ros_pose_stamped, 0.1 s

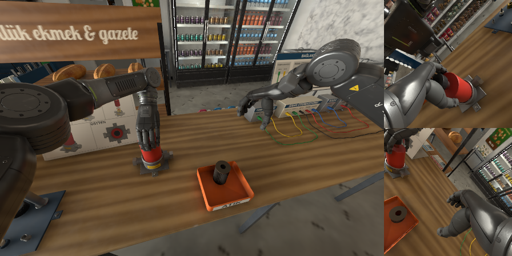R 509 -256 244, 0 0 -100, 90 45 0, 75, tips 15 2 125, 21 92 125, 4 92 126, -13 92 122, -28 94 108. L 541 111 143, 0 0 -100, 100 -3 0, 68, tips 16 -5 125, 21 -88 125, 4 -88 125, -13 -82 122, -27 -84 109. Base. Camera 178 -12 498, 76 -9 -64, -11 -99 2
right_pose: {position: {x: 0.5087, y: -0.2562, z: 0.2439}, orientation: {x: -0.527, y: -0.850, z: -0.001, w: 0.000}}
right_gripper: {position: 0.0752}
right_thumb: {thumb_x: 0.0148, thumb_y: 0.0016, thumb_z: 0.1245}
right_index: {index_x: 0.0212, index_y: 0.0917, index_z: 0.1251}
right_middle: {middle_x: 0.0043, middle_y: 0.0919, middle_z: 0.1256}
right_ring: {ring_x: -0.0125, ring_y: 0.0921, ring_z: 0.1218}
right_little: {little_x: -0.0278, little_y: 0.0936, little_z: 0.1076}
left_pose: {position: {x: 0.5411, y: 0.1113, z: 0.1433}, orientation: {x: -0.719, y: -0.695, z: -0.001, w: 0.001}}
left_gripper: {position: 0.0682}
left_thumb: {thumb_x: 0.0156, thumb_y: -0.0051, thumb_z: 0.1245}
left_index: {index_x: 0.0205, index_y: -0.0883, index_z: 0.1250}
left_middle: {middle_x: 0.0039, middle_y: -0.0883, middle_z: 0.1255}
left_ring: {ring_x: -0.0126, ring_y: -0.0816, ring_z: 0.1217}
left_little: {little_x: -0.0275, little_y: -0.0836, little_z: 0.1089}
base: {forward: 0.0000, left: 0.0000, turn_left: 0.000}

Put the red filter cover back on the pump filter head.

right_pose: {position: {x: 0.5084, y: -0.2565, z: 0.2439}, orientation: {x: -0.527, y: -0.850, z: -0.001, w: 0.000}}
right_gripper: {position: 0.0755}
right_thumb: {thumb_x: 0.0149, thumb_y: 0.0008, thumb_z: 0.1244}
right_index: {index_x: 0.0212, index_y: 0.0922, index_z: 0.1251}
right_middle: {middle_x: 0.0044, middle_y: 0.0918, middle_z: 0.1256}
right_ring: {ring_x: -0.0125, ring_y: 0.0923, ring_z: 0.1218}
right_little: {little_x: -0.0278, little_y: 0.0938, little_z: 0.1079}
left_pose: {position: {x: 0.5404, y: 0.1116, z: 0.1413}, orientation: {x: -0.708, y: -0.707, z: -0.001, w: 0.002}}
left_gripper: {position: 0.0556}
left_thumb: {thumb_x: 0.0155, thumb_y: -0.0055, thumb_z: 0.1245}
left_little: {little_x: -0.0275, little_y: -0.0841, little_z: 0.1089}
base: {forward: 0.0001, left: 0.0000, turn_left: 0.000}
